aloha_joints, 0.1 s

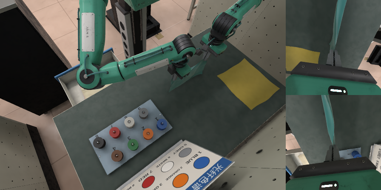R joints 52 35 -65 116 62 -103 -20, 487 -124 974, 1 0 -100, 100 0 1, 2. L joints 64 32 -79 113 68 -96 -11, 487 89 973, 0 0 -100, -100 0 0, 2. Torso joints 746. Base. Camera 731 -463 1610, -36 22 -91, 56 83 -2
[1.120, 0.552, -1.381, 1.978, 1.191, -1.668, -0.199, 0.02, 0.909, 0.609, -1.128, 2.026, 1.083, -1.804, -0.342, 0.02, 0.746, 0.000, 0.000, 0.000]

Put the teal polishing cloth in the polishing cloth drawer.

[1.121, 0.550, -1.382, 1.978, 1.189, -1.670, -0.198, 0.03, 0.908, 0.611, -1.127, 2.027, 1.082, -1.802, -0.342, 0.03, 0.746, -0.021, -0.030, 0.000]
